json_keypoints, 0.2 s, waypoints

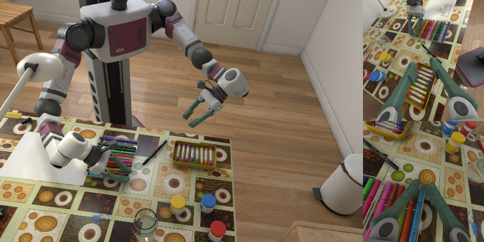R 541 -290 784, 54 54 -65, 71 -71 0, 18. L 553 -23 919, -16 -75 -64, -98 21 0, 30. Camera 1018 -537 1591, -50 51 -70, 64 76 10
{"right": {"points": [476.1, -355.0, 861.0, 527.6, -276.9, 783.5, 554.4, -303.7, 783.6]}, "left": {"points": [571.8, 66.9, 996.0, 528.5, -17.7, 918.7, 577.3, -28.1, 918.8]}}

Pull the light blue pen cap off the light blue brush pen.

{"right": {"points": [476.1, -354.9, 858.7, 527.7, -277.0, 781.2, 554.5, -303.8, 781.3]}, "left": {"points": [571.7, 67.0, 995.9, 528.4, -17.7, 918.6, 577.2, -28.0, 918.7]}}
